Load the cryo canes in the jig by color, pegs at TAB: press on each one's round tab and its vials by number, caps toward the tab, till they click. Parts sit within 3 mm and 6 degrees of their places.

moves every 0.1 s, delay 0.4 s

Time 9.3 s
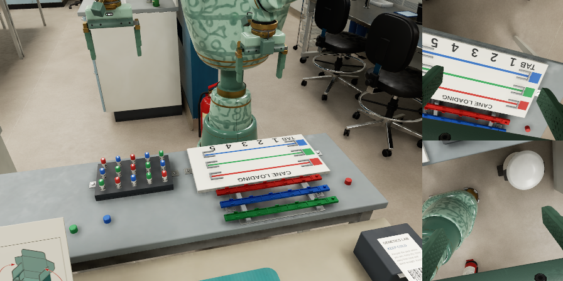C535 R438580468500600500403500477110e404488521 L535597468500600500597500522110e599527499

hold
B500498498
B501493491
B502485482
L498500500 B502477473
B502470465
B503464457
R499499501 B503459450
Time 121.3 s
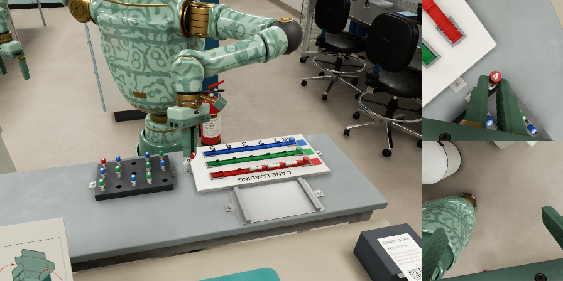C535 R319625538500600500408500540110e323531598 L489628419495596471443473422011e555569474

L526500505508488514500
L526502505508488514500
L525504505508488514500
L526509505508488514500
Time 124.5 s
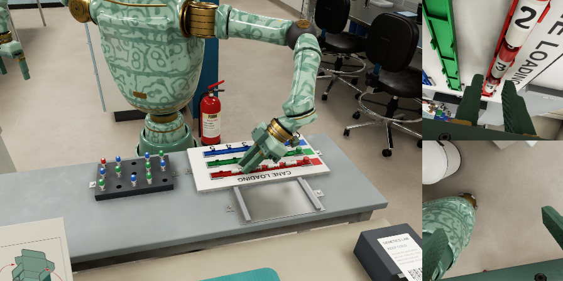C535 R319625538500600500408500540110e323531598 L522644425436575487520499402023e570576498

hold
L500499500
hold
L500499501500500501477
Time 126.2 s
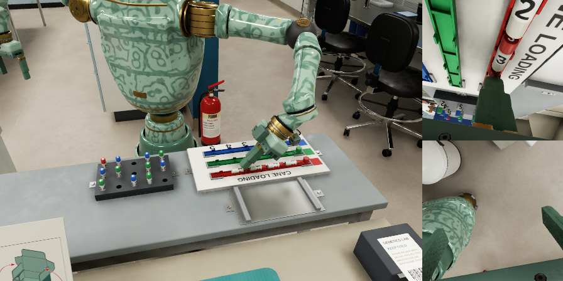C535 R319625538500600500408500540110e323531598 L522643425436576486520499402000e570576499

L500492501500501501500
L499484501499501500500
L497476500497504495500
L492473500495508491524
L485480500494510488500
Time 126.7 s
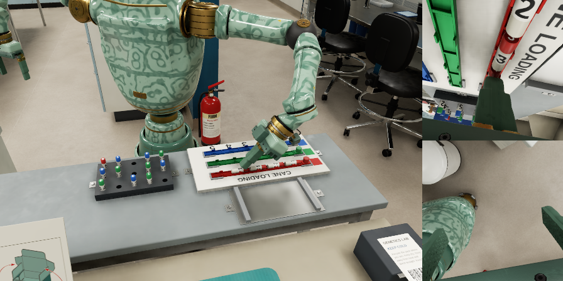C535 R319625538500600500408500540110e323531598 L522642425436575487520499402000e570576499

L478490501493511487500
L470496501493512486500
L463498501492512486500
L460499501492512486500
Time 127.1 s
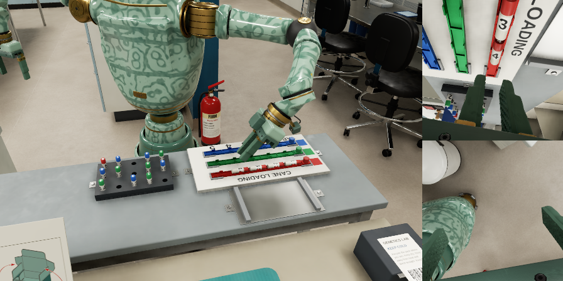C535 R319625538500600500408500540110e323531598 L519632425443581487510491401024e570575500

L460500502493511486500
L460499502493511486500
L459499502493512487500
L459499502492512487500e476491464
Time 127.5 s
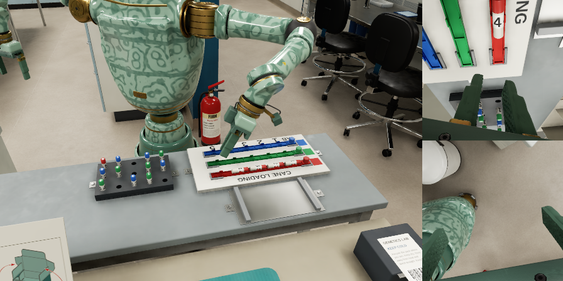C535 R319625538500600500408500540110e323531598 L504631425459590486490480403024e567573493

L459500502492512486500
L460499502492512486500
L459500503493512486500
L459499502493511487500
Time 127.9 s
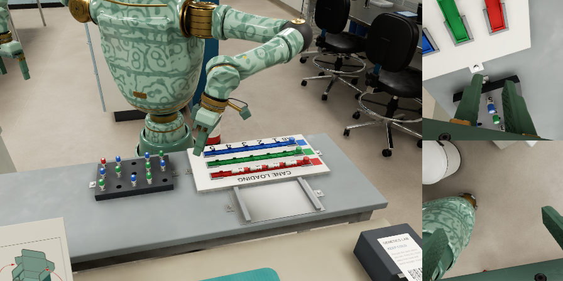C535 R319625538500600500408500540110e323531598 L487631426475595482469474408024e559571479

L459499502493511487500
L460499502492512486500e449486470
L460500502492512486500
L459500503492511486500
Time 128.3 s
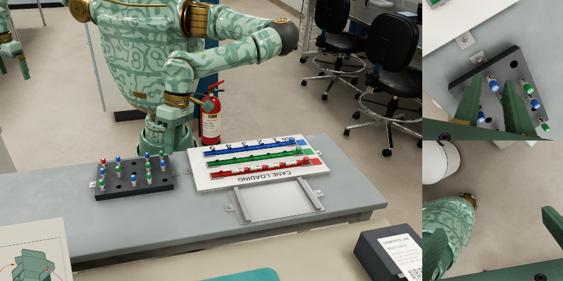C535 R319625538500600500408500540110e323530598 L470631427490596474449473418024e543566464

L459502503493511487500
L460502503493512487500
L461504503493512486500
L462504503492512486500
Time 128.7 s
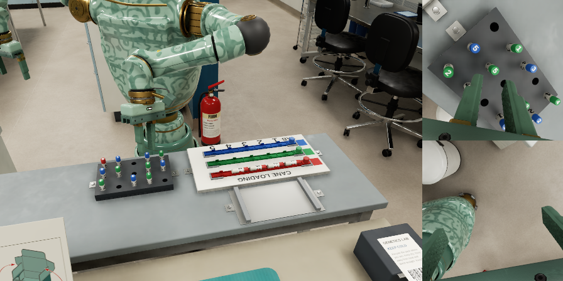C535 R319625538500600500408500540110e323530598 L453631428505593463431477432024e520561452

L464504502492512487500
L471504502492512487500
L478504502493511487500
L486503502494509489500
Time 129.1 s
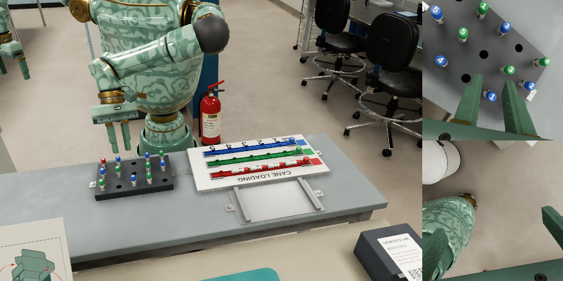C535 R319625538500600500408500540110e323530598 L436633429516586452417486447024e495559449

L493502502496507492500
L498501501498504496500
hold
hold
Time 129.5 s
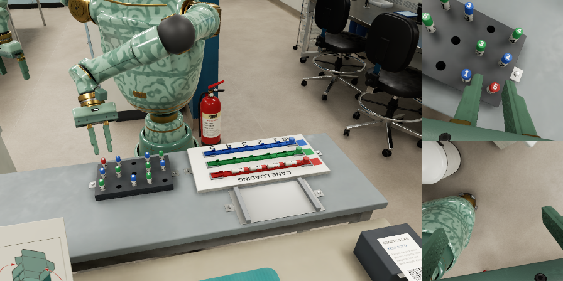C535 R319625538500600500408500540110e323530598 L426635430523577441408498461024e478560451

hold
L500504500
L500510500
L500514500
L500515500
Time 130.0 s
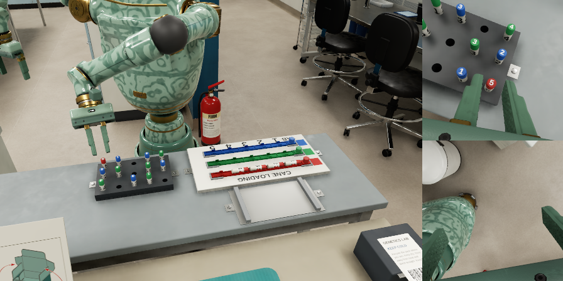C535 R319625538500600500408500540110e323530598 L426635430524575438406500465024e476561452

L500512501
L501507501
L501503501
hold
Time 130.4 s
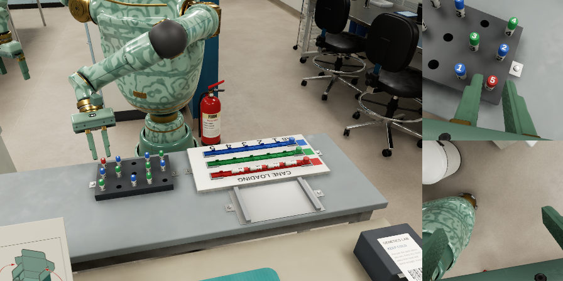C535 R319625538500600500408500540110e323530598 L425640430524575439407500464024e475564451

hold
L500499500500500500476
hold
hold
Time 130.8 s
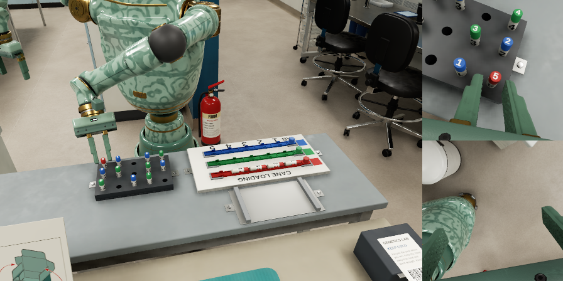C535 R319625538500600500408500540110e323530598 L425642430524575439407500464024e474566451

hold
L500496500
L500490500
L501481500501499501500
L501471500502498503500
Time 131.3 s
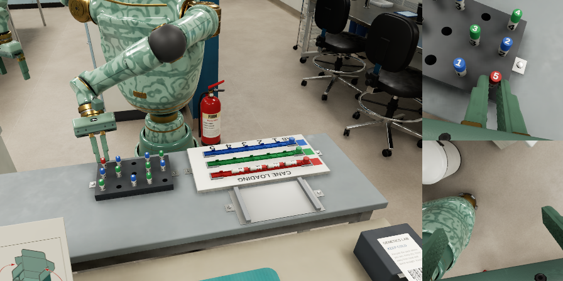C535 R319625538500600500408500540110e323530598 L425642430524575439407500464011e474566451

L503469500503494507500
L508477499506491511500
L515487498507488513500
L522495498508488514500
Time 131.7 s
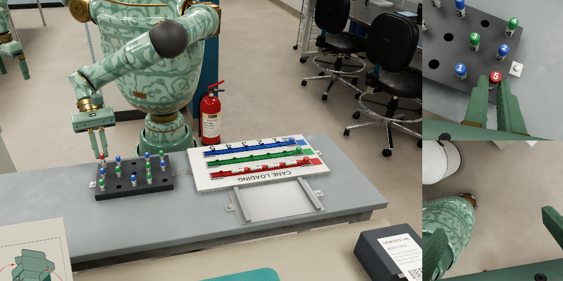C535 R319625538500600500408500540110e323530598 L425635430523577440407499463011e477561451

L528498498508488514500
L533499497508488514500
L537500497508488515500
L538500497508488515500
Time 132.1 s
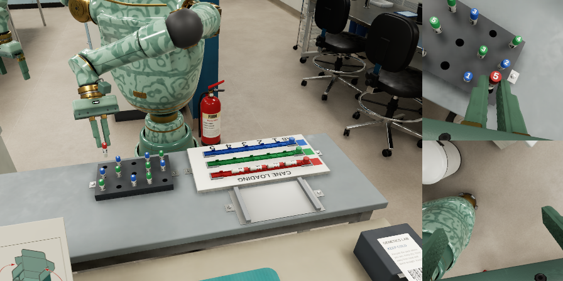C535 R319625538500600500408500540110e323531598 L431628430517585451415487449011e490556450

L539500497508487514500
L538500497507488513500
L539500497507488514500
L539500497508488514500
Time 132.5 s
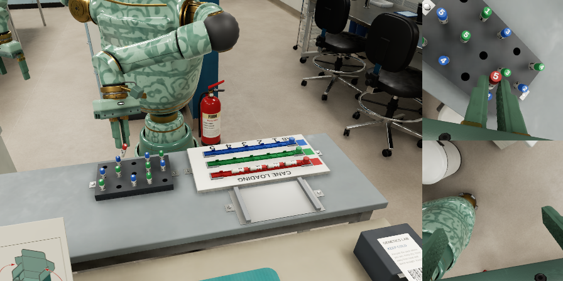C535 R319625538500600500408500540110e323531598 L446628428505593463429477433011e514559451

L539500497508488514500
L538500498508488514500
L538500498508488514500
L539500497508488514500
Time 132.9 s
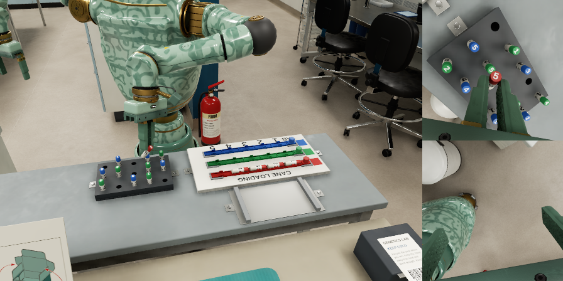C535 R319625538500600500408500540110e323531598 L462628426491596473448473419011e536564459

L539501497508488514500
L539503497508487515500
L538506498507488514500
L539510498507488514500
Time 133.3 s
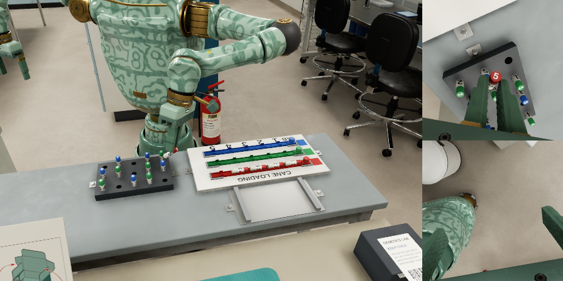C535 R319625538500600500408500540110e323531598 L478628425475595482468474409011e553569473

L537513498508488514500
L535516498508488514500
L530516498507488514500
L524515498507487514500
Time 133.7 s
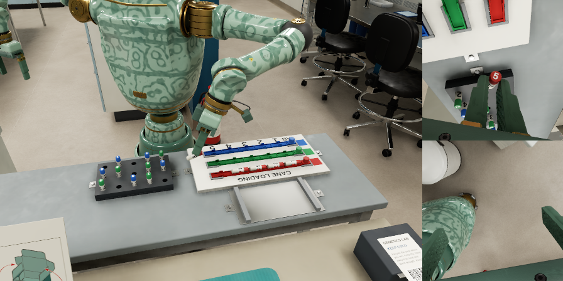C535 R319625538500600500408500540110e323531598 L494631424458590486490480402011e564572486

L517512500507489513500
L510508500505492510500
L504504500503495506500
hold
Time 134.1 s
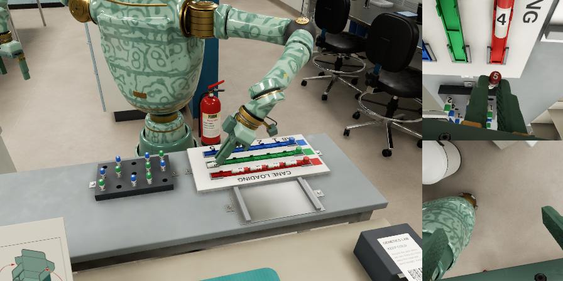C535 R319625538500600500408500540110e323531598 L507637423442581487511492401011e568573493

hold
L500499500500500500500
hold
L500502500
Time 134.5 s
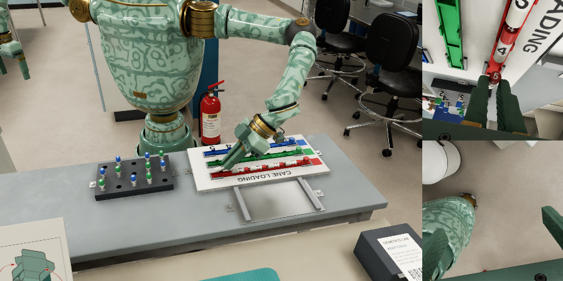C535 R319625538500600500408500540110e323530598 L510640422436575486520499402011e568574494

L500506500501500500500
L500508500
L500507500
L499505500
L497503500
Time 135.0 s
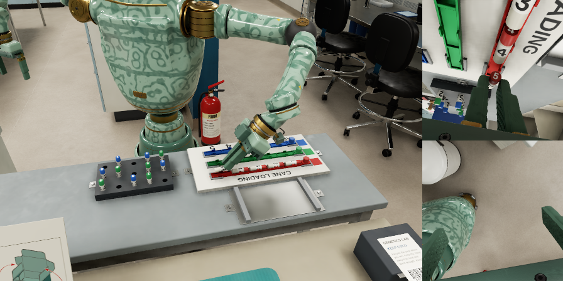C535 R319625538500600500408500540110e323530598 L510641422436575487520500402011e568574494

L497502500
L499503500
L500503500
hold
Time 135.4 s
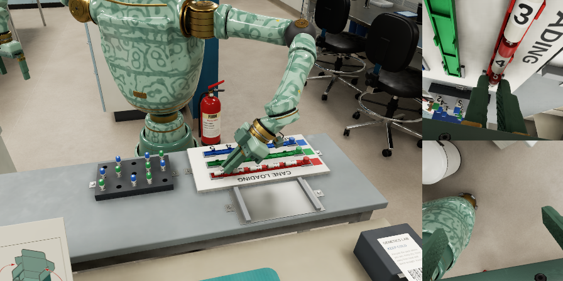C535 R319625538500600500408500540110e323530598 L509643422436575487520500402011e567574492

L500502500500500500512
hold
hold
L500499501
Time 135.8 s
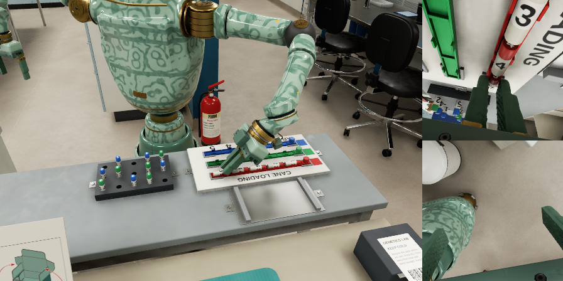C535 R319625538500600500408500540110e323530598 L509644422435575487520500402011e567574492

L500496501
L501492500
L501492500
L501495501
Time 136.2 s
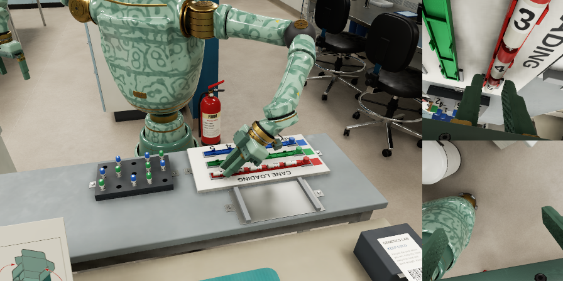C535 R319625538500600500408500540110e323530598 L509645422435575487520500402023e567574492

L500497500
hold
L500499500
L500500500500500500477
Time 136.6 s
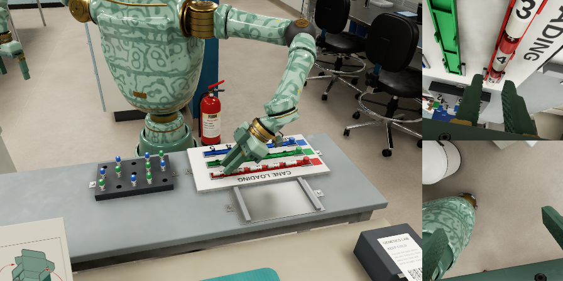C535 R319625538500600500408500540110e323530598 L509642422435575487520500402023e567574493

hold
hold
hold
hold
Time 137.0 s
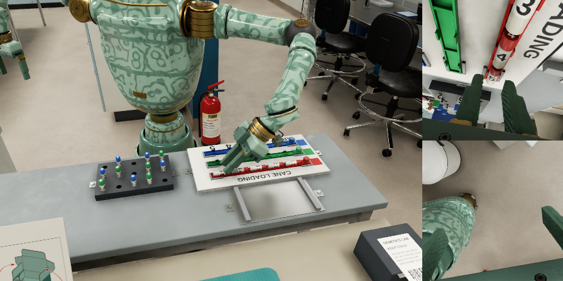C535 R319625538500600500408500540110e323530598 L509642422435575487520500402022e567574493

L500503501
L499506501500500499500
L499508500
L498509500500500498500
L498511500
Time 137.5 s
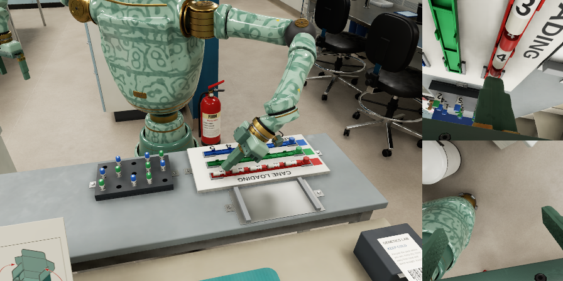C535 R319625538500600500408500540110e323530598 L509642422435575487520500402000e567574493

hold
L498511500
hold
hold
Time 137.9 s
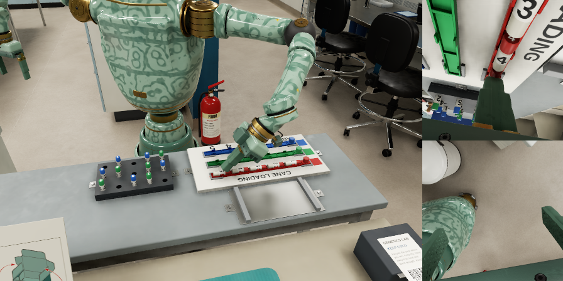C535 R319625538500600500408500539110e323530598 L509643422436576486520499402000e567574493

L499505500501500500500
L501498500501500501500
L501492500
L500484500500501499500
L498477501497504495500
L496473500495508491524
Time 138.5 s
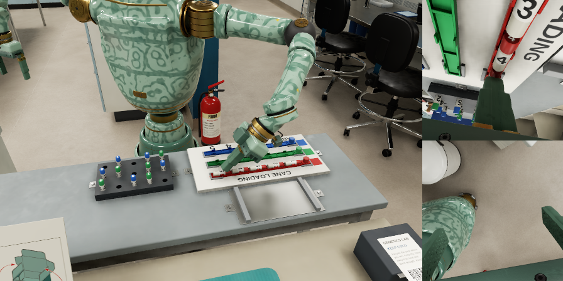C535 R319625538500600500408500540110e323531598 L509642422436575487520500402000e567574493

L493479498494510488500
L490489498493511487500
L486496497492512486500
L484498497492512486500
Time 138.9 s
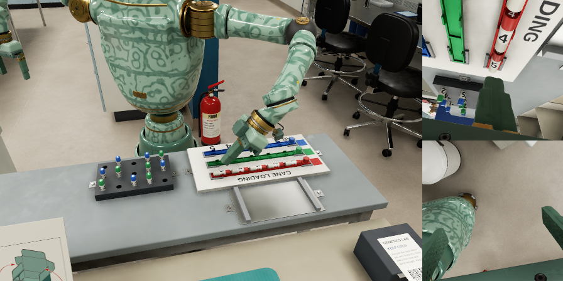C535 R319625538500600500408500540110e323530598 L509634422440579487514495401006e568573494

L481499497493512486500
L479499496493512486500
L477500496493512486500
L477499496492512486500e486495477
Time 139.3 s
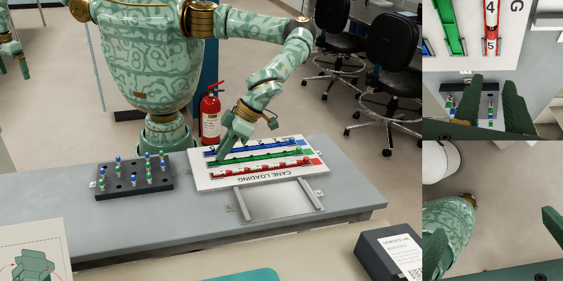C535 R319625538500600500408500540110e323530598 L503631421455588487495483402024e566572490

L477499496492511487500e484492477
L477499496492512486500
L477500497493512486500
L478499496493512486500
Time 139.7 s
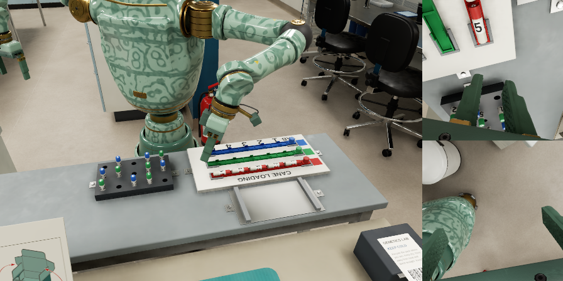C535 R319625538500600500408500540110e323530598 L494631419471594484474476406024e560572481

L478499496493511487500
L477500497492511486500
L477500497492512486500
L477500497493512487500
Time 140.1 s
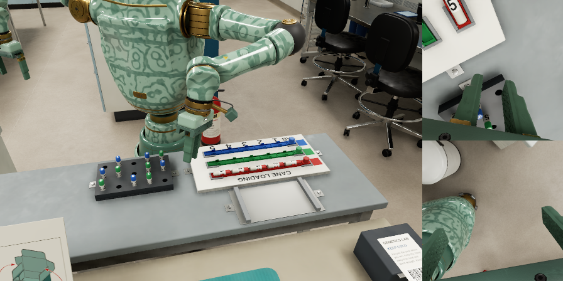C535 R319625538500600500408500540110e323531598 L484631418487596477454473416024e552569471

L477500497493512486500
L478501497492511486500
L479502497492512487500
L480504497493512487500
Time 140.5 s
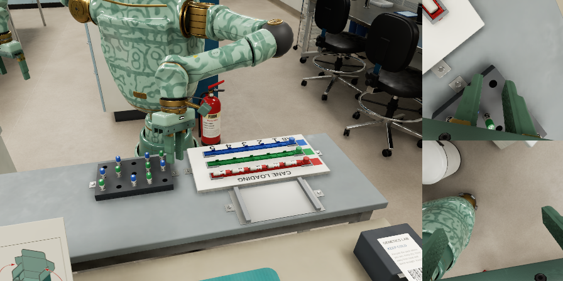C535 R319625538500600500408500540110e323531598 L475631416501594467435475428024e540566461

L482505497492512486500
L484505498492511486500
L488505499493511486500
L491504500493511487500
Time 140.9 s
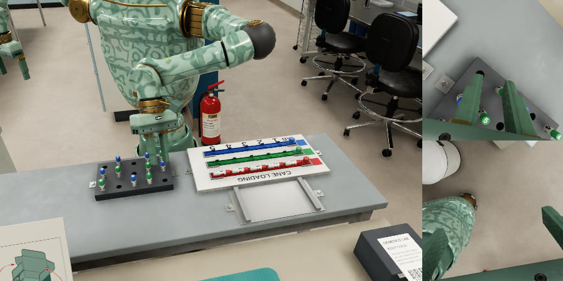C535 R319625538500600500408500540110e323531598 L466632415513589456420483443024e527565454

L495503500494510489500
L497502501495507492500
L499500501497504496500
L500499500
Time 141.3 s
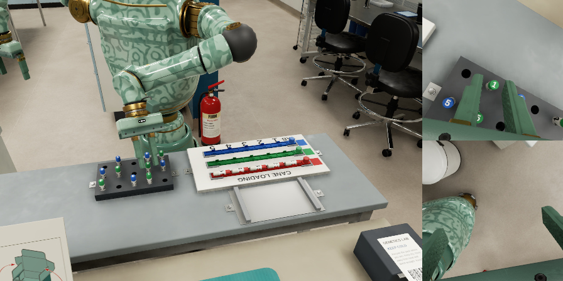C535 R319625538500600500408500540110e323531598 L460634414522580443409495458024e516566451

hold
hold
L500505501
L500511501501499500500
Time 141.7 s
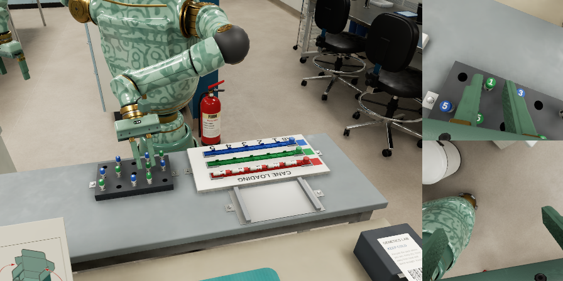C535 R319625538500600500408500540110e323531598 L459635414523575438406500465024e514566450

L501515500
L501516500
L501512500
L500508501
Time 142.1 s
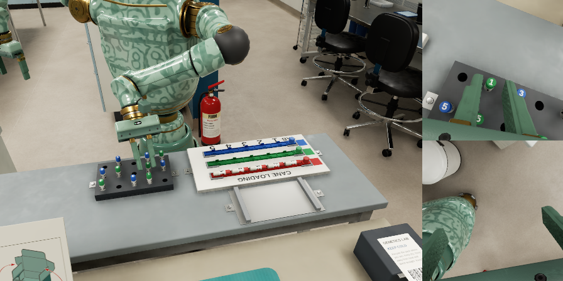C535 R319625538500600500408500540110e323531598 L459637414523575439406500465024e513567450

hold
hold
hold
L500500500500500500476
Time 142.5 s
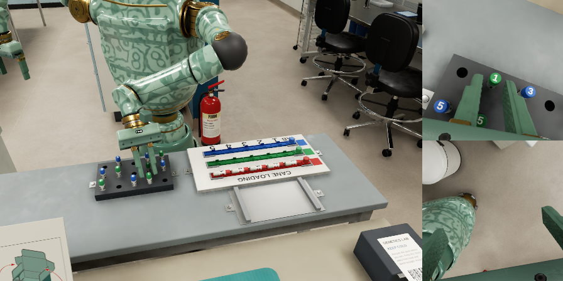C535 R319625538500600500408500540110e323531598 L459642414524576439407500464024e512570449

hold
hold
hold
L501496501
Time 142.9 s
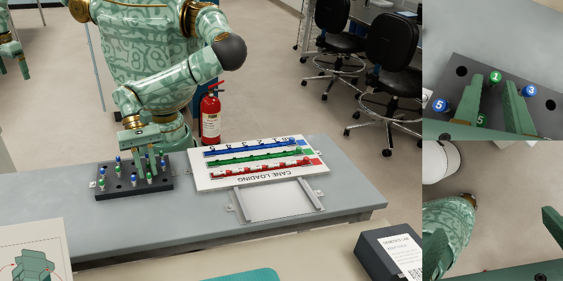C535 R319625538500600500408500540110e323531598 L459642414524576439407500464012e512571449

L501490501
L500480500501499502500
L501470500502497504500
L505470501504494507500
L511477503506491511500
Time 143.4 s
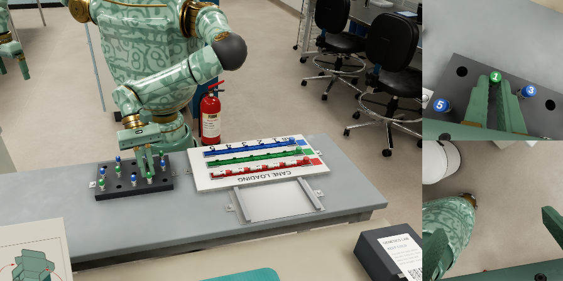C535 R319625538500600500408500540110e323531598 L459641414524576439407500464011e513570450

L520487506507489513500
L529494509508488514500
L536498511508487514500
L541499512508487514500
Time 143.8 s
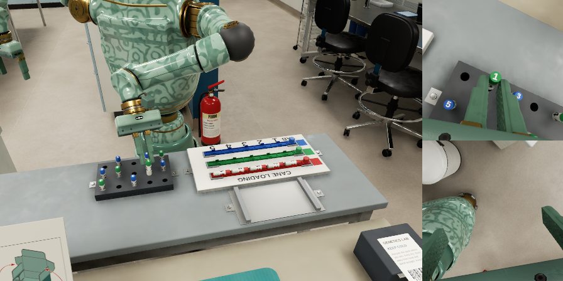C535 R319625538500600500408500540110e323531598 L461630415520581445410493457011e520564452

L543500514508488514500
L543500514508488514500
L543500514508488514500
L543499514508488514500
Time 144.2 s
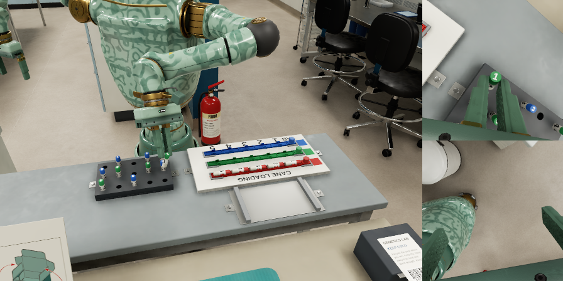C535 R319625538500600500408500540110e323531598 L476628419511590458422481440011e538565460

L543500514508488514500
L543500514508488514500
L543500514508488514500
L543500514507488514500
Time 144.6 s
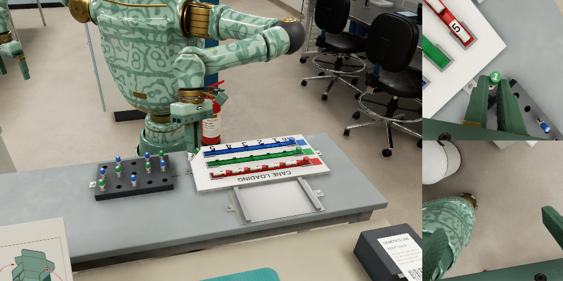C535 R319625538500600500408500540110e323531598 L494628425498595469439475425011e558569477

L544500514508488514500e515514544
L544500514508488514500
L542501514508488514500
L543504514508488513500
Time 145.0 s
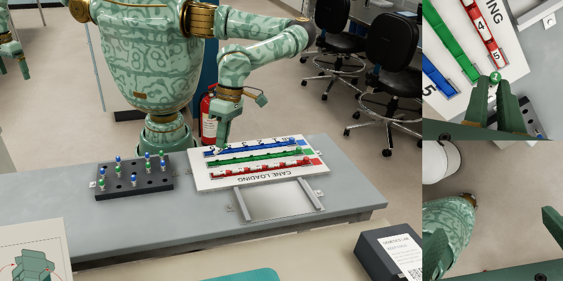C535 R319625538500600500408500540110e323531598 L512628430482596478458473413011e569574497

L544507515508488513500
L543510514508488514500e501511523
L542513514508488514500
L541516514508488514500
